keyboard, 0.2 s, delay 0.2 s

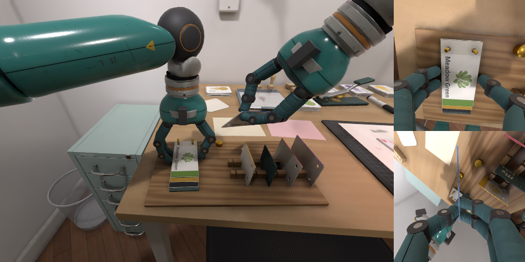R 96 144 272, -51 80 30, 38 53 -76, 0, tips 0 -8 145, 12 8 146, -12 7 146. L -27 259 282, -1 100 -2, 100 1 4, 59, tips 0 38 146, 12 -37 147, -12 -37 147. Base. Head -1 35. Camera 286, 0 57 82, 100 0 0

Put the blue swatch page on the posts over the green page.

R> a7 r1 w16 k11 e13 j10 L> d5 r17 w8 i5 e2 l8 z6
